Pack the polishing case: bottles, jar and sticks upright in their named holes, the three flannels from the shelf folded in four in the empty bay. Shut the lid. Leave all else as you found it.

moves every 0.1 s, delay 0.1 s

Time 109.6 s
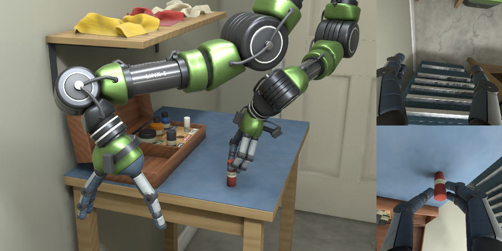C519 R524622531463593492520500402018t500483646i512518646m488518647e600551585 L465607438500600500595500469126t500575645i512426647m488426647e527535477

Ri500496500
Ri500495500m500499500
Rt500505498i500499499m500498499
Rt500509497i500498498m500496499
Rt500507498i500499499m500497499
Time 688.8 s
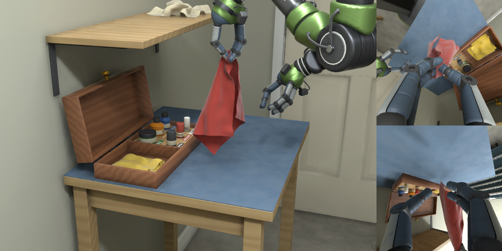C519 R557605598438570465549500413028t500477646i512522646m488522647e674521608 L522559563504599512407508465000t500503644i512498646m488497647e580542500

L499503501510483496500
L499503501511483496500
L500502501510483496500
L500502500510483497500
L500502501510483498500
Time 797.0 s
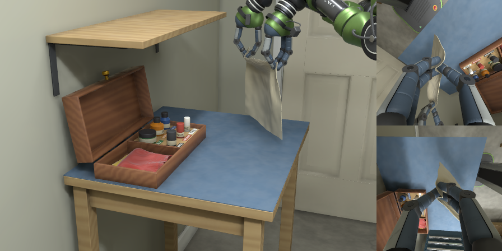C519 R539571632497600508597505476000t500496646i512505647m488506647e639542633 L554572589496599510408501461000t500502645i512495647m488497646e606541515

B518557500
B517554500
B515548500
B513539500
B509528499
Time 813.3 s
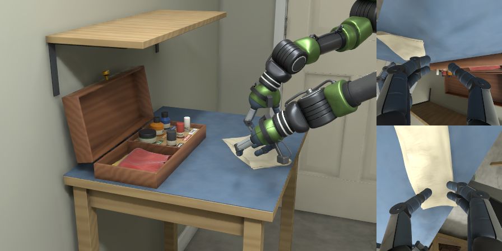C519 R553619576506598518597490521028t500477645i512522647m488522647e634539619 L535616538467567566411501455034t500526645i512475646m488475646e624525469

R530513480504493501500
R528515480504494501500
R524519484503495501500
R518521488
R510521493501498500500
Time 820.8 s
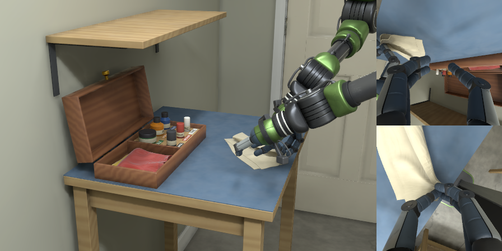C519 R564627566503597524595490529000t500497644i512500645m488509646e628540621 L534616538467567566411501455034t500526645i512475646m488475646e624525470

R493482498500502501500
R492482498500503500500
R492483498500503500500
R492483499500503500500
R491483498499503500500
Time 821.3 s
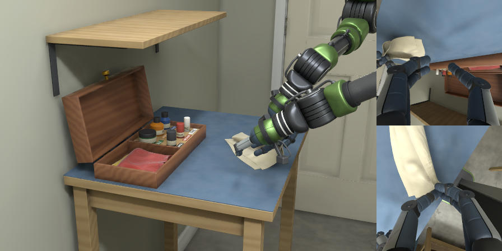C519 R560619565503597524596491526000t500497644i512500645m488509646e628540620 L534616538467567566411501455034t500526645i512475646m488475646e624525470

R491483499499503500500
R490483498499503501500
R490484499500503501500
R490483499500503501500
R490484499500504500500
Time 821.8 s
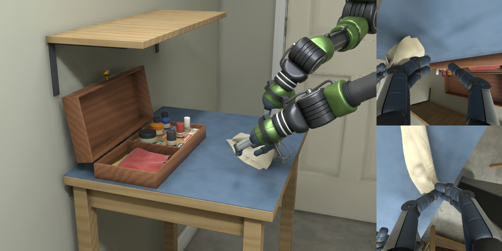C519 R556612564503597523597492521000t500497644i512500644m488509646e628540618 L534616538467567566411501455034t500526645i512475646m488475646e624525470

R490483498500504500500
R490484498500503500500
R491484499500503500500i500484491
R491485499500503501500
R492486499499503501500
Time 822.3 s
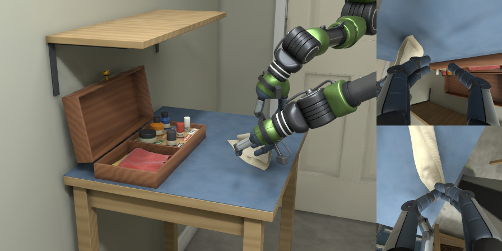C519 R552605564504597522598492516000t500497644i512500645m488509646e626541616 L534616538467567566411501455034t500526645i512475646m488475646e624525470

R493488499
R495491500500502500500
R497494500
hold
hold
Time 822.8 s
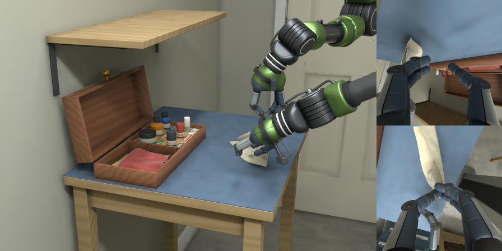C519 R549601563504597522599493513000t500497644i512500645m488509646e625541614 L534616538467567566411501455034t500526645i512475646m488475646e624525470

hold
hold
hold
hold
hold
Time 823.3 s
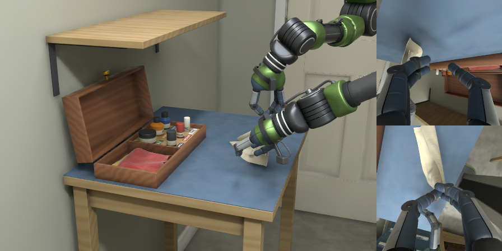C519 R549601563504597522599492513000t500497644i512500645m488509646e625541614 L534616538467567566411501455034t500526645i512475646m488475646e624525470

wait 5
L504500500
L508500499
L513501498500501500500
L516501497
L519502496
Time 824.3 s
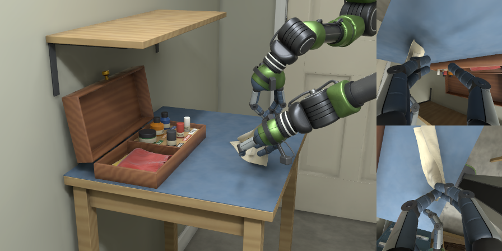C519 R549601563504597522599492513000t500497644i512500645m488509646e625541614 L538616537467567567411501455034t500526645i512475646m488475646e622524464

L519501497500501500500
L517501498
L514501500500501500500
L513502501500502500500
L513503504
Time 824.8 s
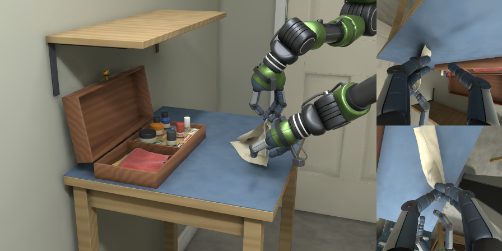C519 R549601563504597522599492513000t500497644i512500645m488509646e625541614 L545617536468567567410501456034t500526645i512475646m488475646e597522445

L513503506499502500500
L511502507499503500500
L509502506
hold
L504500502
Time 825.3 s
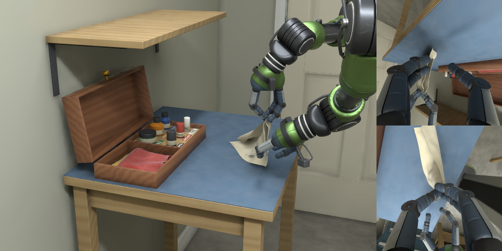C519 R549601563505597522599492513000t500497644i512500645m488509646e625541614 L549618538470567568409501459034t500526645i512475646m488475646e571523445

hold
hold
hold
hold
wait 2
L501499502
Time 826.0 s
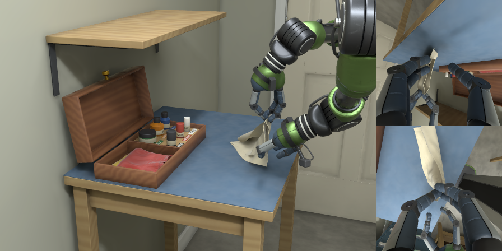C519 R549601563505597522599492513000t500497644i512500645m488509646e625541614 L549618538470567568409501459034t500526645i512475646m488475646e570523445

hold
hold
L501500501
hold
hold
L501500504
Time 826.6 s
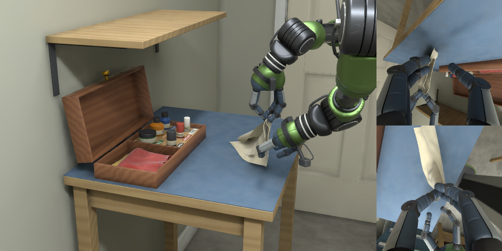C519 R549601563505597522599492513000t500497644i512500645m488509646e625541614 L549618539470567568409501459034t500526645i512475646m488475646e570523445

L502501509500501500500
L502502514500502500500
L503503517500503500500
L503503519
L502503520500503501500
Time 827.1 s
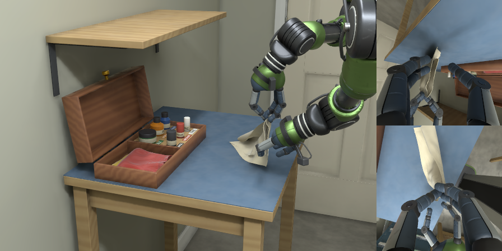C519 R549601563505597522599492513000t500497644i512500645m488509646e625541614 L550619544472567569408501462034t500526645i512475646m488475646e575526448

L501503521
L501504519500502500500
L501503518500502500500
L501503516500502500500
L501502514
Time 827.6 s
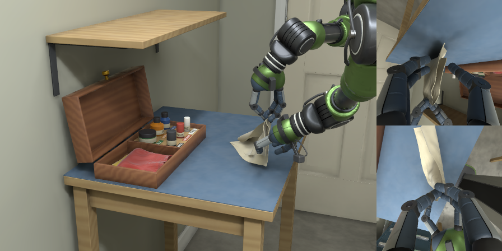C519 R549601563505597522599492513000t500497644i512500645m488509646e625541614 L550621552474567570406500465034t500526645i512475646m488475646e579529453

L501502511500501500500
L500501507
hold
hold
hold
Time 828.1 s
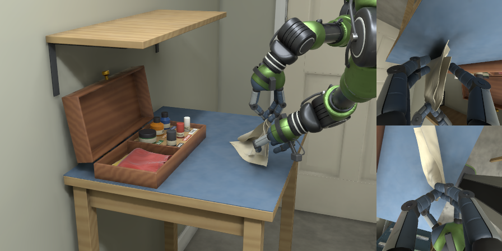C519 R549601563505597522599492513000t500497644i512500645m488509646e625541614 L550621555475567570406500466034t500526645i512475646m488475646e581530455

Lt500496500i500504500m500504500
L500500500i500505500m500505500
Lt500495500
L499501500t500496500i500505500m500505500
L498501500t500496500i500505500m500505500
Lt500496500i500505500m500505500
L499500501t500496500i500505500m500505500
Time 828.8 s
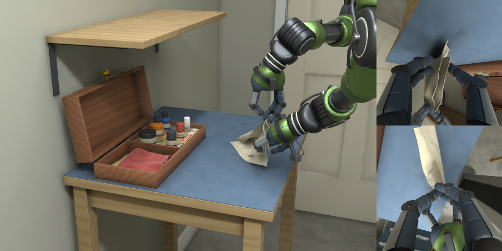C519 R549601563505597522599492513000t500497644i512500645m488509646e625541614 L549622555475567570406500466020t500519645i512482646m488482647e582530455

Lt500496500i500505500m500505500
Lt500496500i500505500m500505500
Lt500496500i500505500m500505500
Lt500496500i500505500m500505500
Lt500496500i500505500m500505500
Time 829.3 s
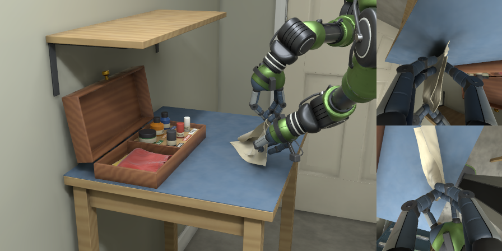C519 R549601563505597522599492513000t500497644i512500645m488509646e625541614 L549622555475567570406501466007t500513645i512489647m488489647e582530455

Lt500495500i500505500m500505500
Lt500495500i500505500m500505500
Lt500495500i500505500m500505500
Lt500495500i500506500m500506500
Lt500498499i500504499m500504499
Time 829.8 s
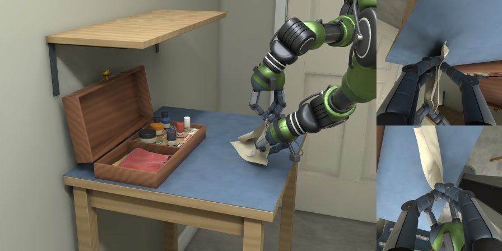C519 R549601563505597522599492513000t500497644i512500645m488509646e625541614 L549622555475567570406501466000t500509647i512495648m488494648e582530455

Lt500487494i500511495m500511495
Lt500476487i500519490m500519490
Lt500469481i500525486m500525486
hold
Li500524486
Lt500472482
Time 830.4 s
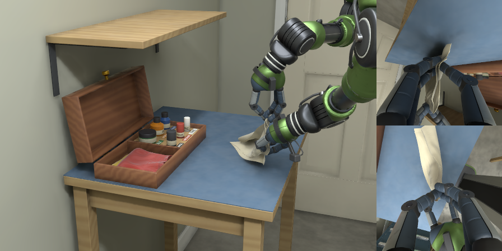C519 R549601563505597522599492513000t500497644i512500645m488509646e625541614 L549622555475567570406501466000t500507645i512496647m488496647e582530455

hold
R500500500499500500500
R499498501498501500500 L499496499498501498500
R498495502497502501500 L497491497496501497500
R496492503495504501500 L495485496493502495500
R495490504494505502500 L494480495491502494500
R494490505493506502500 L493477495490503494500
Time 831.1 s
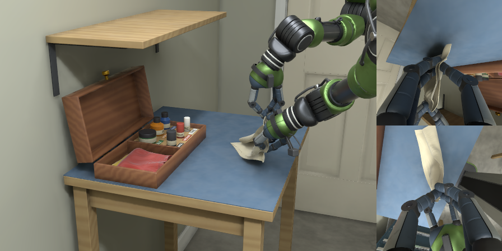C519 R548599564504599516599494510000t500497644i512500645m488509646e626541615 L548618554480573565406503467000t500507645i512496647m488496647e591529453

R495490505493506502500 L493476495490503493500
R494489505493506502500 L492477495490503493500
R494489505493505501500 L492477494490503493500
R493489505492505501500 L492477494490503493500
R493489505492505502500 L492477495490503494500
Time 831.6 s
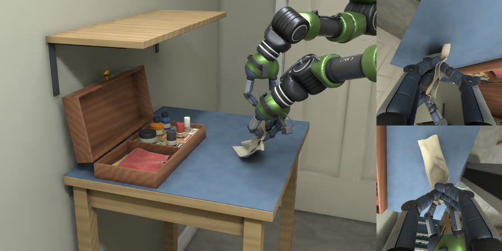C519 R545594566503600505600497502000t500497644i512500645m488509646e629540615 L545608551491583554405509470000t500507645i512496647m488496647e605527456

R493489504493506502500 L491476495490503494500
R493489504493506502500 L490476496491504495500
R492488504493506501500 L489477497491504497500
R491487504493506501500 L487478497492504498500
R490485503493506502500 L487478498492503499500
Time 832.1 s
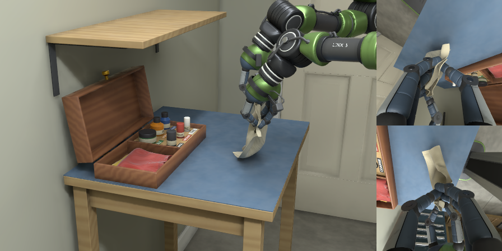C519 R541589567501600494600498493000t500497644i512500645m488509646e631540615 L540598549499590543404511473000t500507645i512496647m488496647e610529463

R489485502493505502500 L486478498493503500500
R489485501493505501500 L486478499493503500500
R489485501493505501500 L486479499493503500500
R490485501494505501500 L486479499493503500500
R490485501494505501500 L486479499493504500500
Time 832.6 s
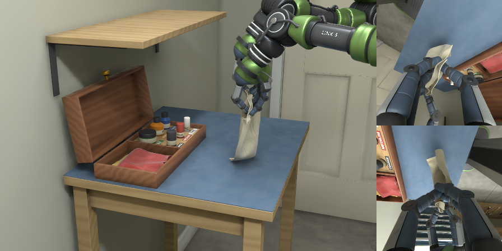C519 R536583567498599483599499486000t500497644i512500645m488509646e631540613 L534589548501594533403509477000t500507645i512496647m488496647e608532470

R490485501494505502500 L486478499493504501500
R489485501494504502500 L486478499493503501500
R489485501494504501500 L486478499493503501500
R489484500494504501500 L486479499494503500500
R489484500494505501500 L485479499494503500500
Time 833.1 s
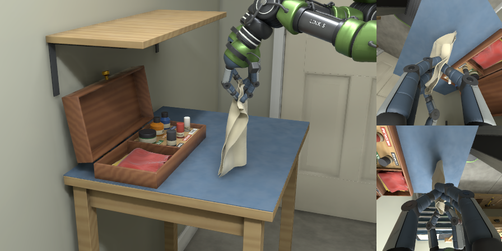C519 R531576567495597475598499479000t500497644i512500645m488509646e629541610 L528580547502597523402507481000t500507645i512496647m488496647e604536477

R490485500494505501500 L486478499493503500500
R490485501494505501500 L486478499493503500500
R490485501494505501500 L486478499493504501500
R490486500494504502500 L487480499494503501500
R491487501495504502500 L489482499494503500500
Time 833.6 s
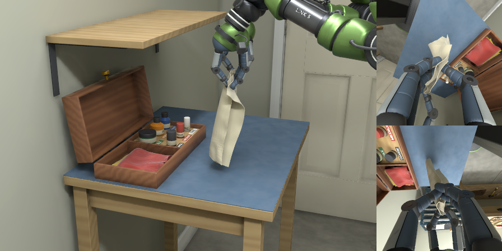C519 R526570567492594466596498472000t500497644i512500645m488509646e626541609 L521571546502599514401504485000t500507645i512496647m488496647e597539485

R493489501496503501500 L491485499495502500500
R495491500497503500500 L493487500496502500500
R497494500498502500500 L496492499
L498495499
L500498499
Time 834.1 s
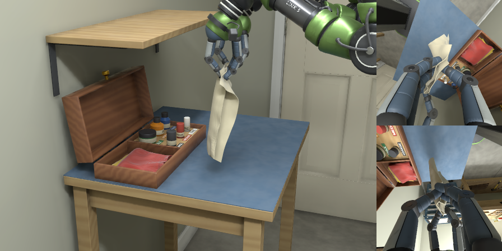C519 R524567567490592462595498469000t500497644i512500645m488509646e624541608 L518566546503600508401504487000t500507645i512496647m488496648e593540489

hold
hold
hold
hold
hold
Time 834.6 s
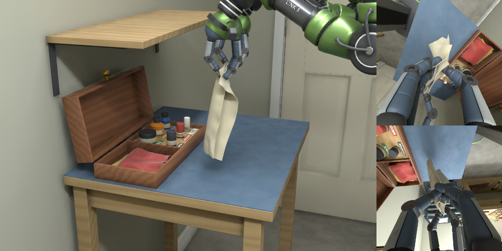C519 R524566567490592462595498469000t500497644i512500645m488509646e624541608 L518566546503600508401504488000t500507645i512496647m488496648e593540489

hold
hold
hold
hold
hold
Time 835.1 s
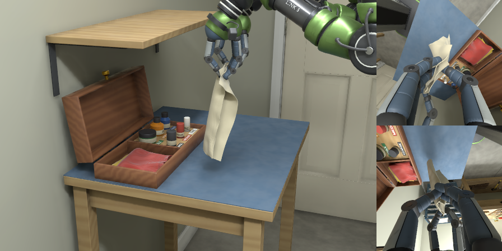C519 R524566567490592462595498469000t500497644i512500645m488509646e624541608 L518566546503600508401504488000t500507645i512496647m488496648e593540489

hold
hold
hold
hold
hold
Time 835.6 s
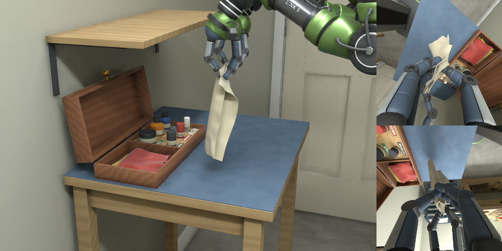C519 R524566567490592462595498469000t500497644i512500645m488509646e624541608 L518566546503600508401504488000t500507645i512496647m488496648e593540489

hold
hold
hold
hold
hold
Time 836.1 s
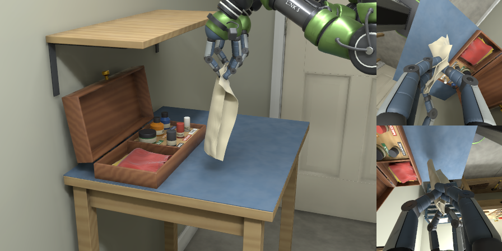C519 R524566567490592462595498469000t500497644i512500645m488509646e624541608 L518566546503600508401504488000t500507645i512496647m488496648e593540489

hold
hold
hold
hold
hold
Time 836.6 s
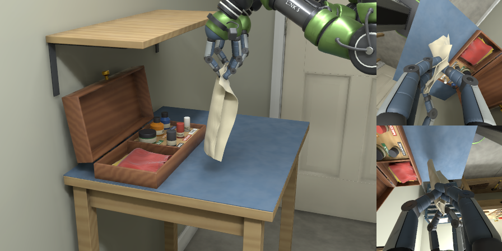C519 R524566567490592462595498469000t500497644i512500645m488509646e624541608 L518566546503600508401504488000t500507645i512496647m488496648e593540489

hold
hold
hold
hold
hold
hold
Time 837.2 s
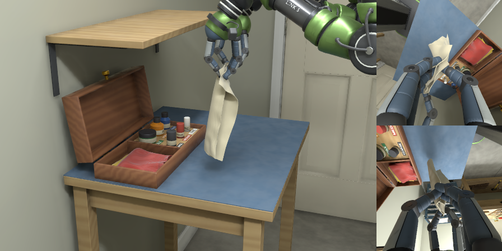C519 R524566567490592462595498469000t500497644i512500645m488509646e624541608 L518566546503600508401504488000t500507645i512496647m488496648e593540489

hold
hold
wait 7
R499499499501500503500 L498499499501500503500
R496499498502500505500 L495499498501500505500
R493499496503500508500 L492498496502500508500
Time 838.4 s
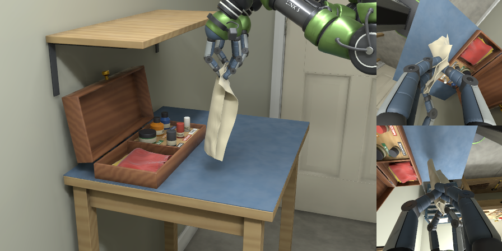C519 R523566567488592463595500469000t500497644i512500645m488509646e625541608 L517566546501600509401502488000t500507645i512496647m488496648e594540488

R491498495503500510500 L490498495503500510500
R490498495504501511500 L489498495503501512500
R489498495504501512500 L488498495503501512500
R489498495504501512500 L488497495503501512500
R489498495504501512500 L488498495504500512500
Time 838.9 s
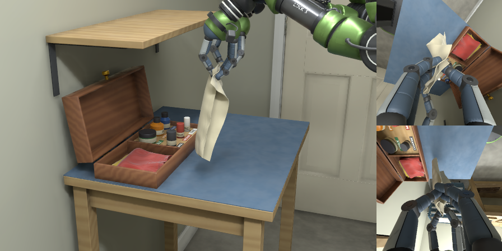C519 R518566565474591468594515468000t500497644i512500645m488509646e626541609 L512565544486598512401488488000t500506645i512496647m488496648e599539484

R489498495504501512500 L488498495504500512500
R489499495504500512500 L488498495503500512500
R489499494504500512500 L488498495503500512500
R489498495504501512500 L488498495503501512500
R489498494504501512500 L487499495503501512500
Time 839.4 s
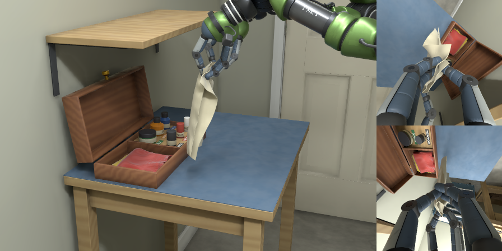C519 R513565563458587473589533469000t500497644i512500645m488509646e627541611 L506565542470594517405471488000t500506645i512496647m488496648e604537480

R489498495504501512500 L487499496503500512500
R488499495504500512500 L487499496503500512500
R488499496504500512500 L487499496504500512500
R488499496504500512500 L487499497504500512500
R487500497504501511500 L487499498504500512500
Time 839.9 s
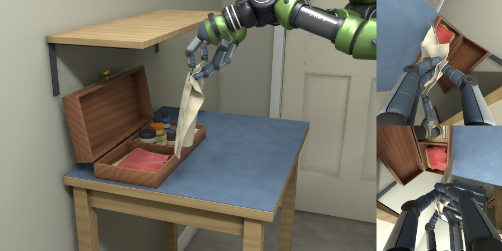C519 R507565561443580479581550471000t500497644i512500645m488509646e626541611 L499564540454586521411456486000t500506645i512496647m488496648e609535479

R486500499504501511500 L486500499504500512500
R486501500504501512500 L486501499504500512500
R486501501504500512500 L485502500504500512500
R485502501505500512500 L485501501504500512500
R485502502505500512500 L485501501504499512500
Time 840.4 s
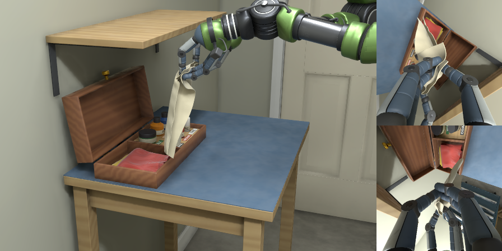C519 R500565560430570484571565474000t500497644i512500645m488509646e624541610 L492564540439575526421442483000t500506645i512496647m488496648e611534479

R484502502505500512500 L485502502504499512500
R484502502504500511500 L485503502503500511500
R484503503504500510500 L484504503503500510500
R484505503503500509500 L484504504503500509500
R484506504503500508500 L484505505503500509500
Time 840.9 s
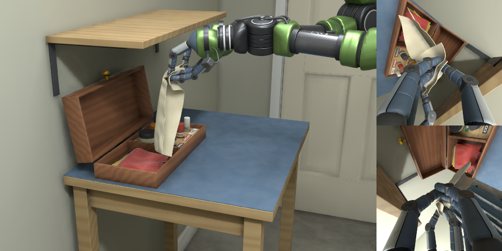C519 R492566561419558488559578478000t500497644i512500645m488509646e621542608 L485566541428563529431430480000t500506645i512496647m488496648e609536482

R484506505503500508500 L484506504503500508500
R485506505503500507500 L485506505503500507500
R486506505502500506500 L486506504503500506500
R487506504502500505500 L487505504502500505500
R490505504501500504500 L490504503501500504500
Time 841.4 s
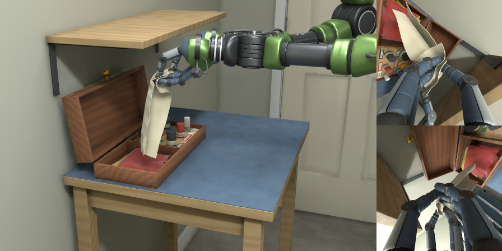C519 R485569563414550490551584481000t500497644i512500645m488509646e617542605 L478568543422554531439424477000t500506645i512496647m488496648e605538486

R492503503501500503500 L493503503501500503500
R496502502501500502500 L496501502
hold
L501500500500500501500
hold
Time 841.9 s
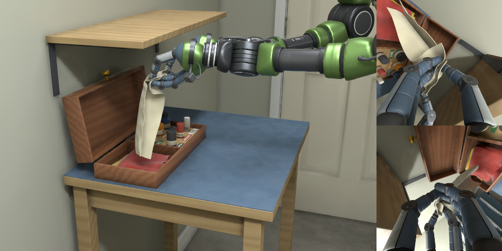C519 R482570564412547491548586483000t500497644i512500645m488509646e615542604 L475569544420551532441423476000t500506645i512496647m488496648e603538487

hold
hold
L501499500
hold
hold
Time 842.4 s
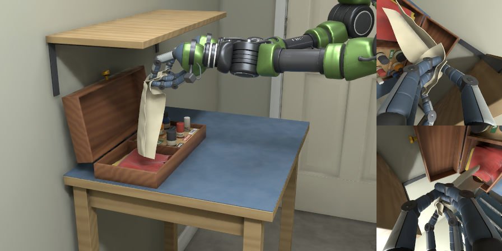C519 R482570564412547491548586483000t500497644i512500645m488509646e615542604 L475569544420550532442422476000t500506645i512496647m488496648e603538487

R502499501 L501498499
R503498501
hold
R502499500 L502499499
hold
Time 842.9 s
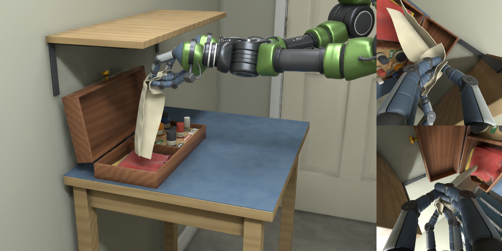C519 R482570564412547491548586483000t500497644i512500645m488509646e615542605 L475569544420550532442422476000t500506645i512496647m488496648e603538487

hold
hold
L501499500
hold
hold
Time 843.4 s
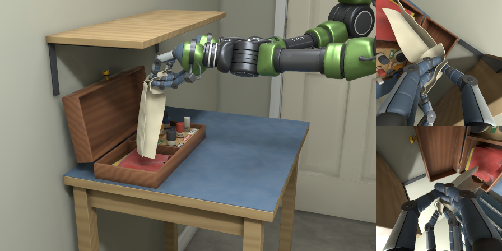C519 R482570564412547491548586483000t500497644i512500645m488509646e615542605 L475569543420550532442422476000t500506645i512496647m488496648e603538487

hold
hold
hold
hold
hold
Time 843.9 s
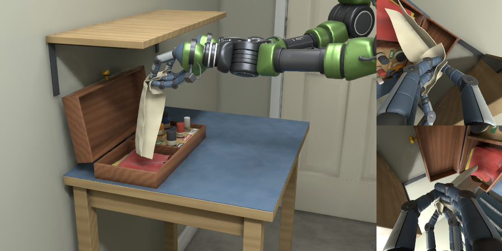C519 R482570564412547491548586483000t500497644i512500645m488509646e615542605 L475569544420550532442422476000t500506645i512496647m488496648e603538487

hold
hold
hold
hold
hold
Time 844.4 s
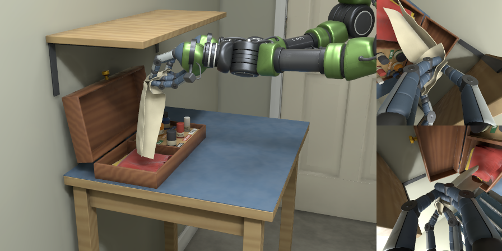C519 R482570564412547491548586483000t500497644i512500645m488509646e615542605 L475569544420550532442422476000t500506645i512496647m488496648e603538487

hold
hold
R502500501499499500500 L502499500498500500500
R503500500498499500500 L503499500495500501500
R504500500497499499500 L504499500492500501500
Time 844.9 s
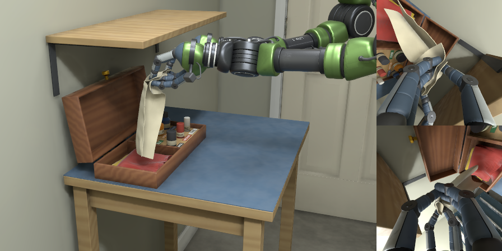C519 R482570564412547490548586482000t500497644i512500645m488509646e615542605 L475569544420551531442422478000t500506645i512496647m488496648e603538487

R504500500497498499500 L504499499489499502500
R504500500497498499500 L504499499488499502500
R504500500496498499500 L504500500487500502500
R504500499496498499500 L504499500488500502500
R504500499496498499500 L504499500488500502500
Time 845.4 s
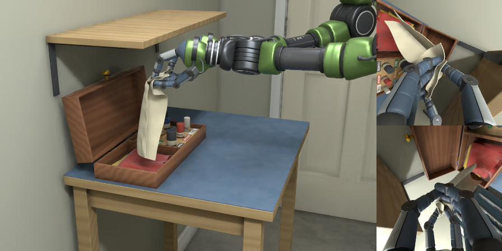C519 R484570564413548485550584479000t500497644i512500645m488509646e617542606 L476569543418554521444418492000t500506645i512496647m488496648e602538486

R504500499496497499500 L504499500488500502500
R504500500497497499500 L505500500487500501500
R504500500497498499500 L504500499488500501500
R504501500497498499500 L504500500489500501500
L503499500491500501500
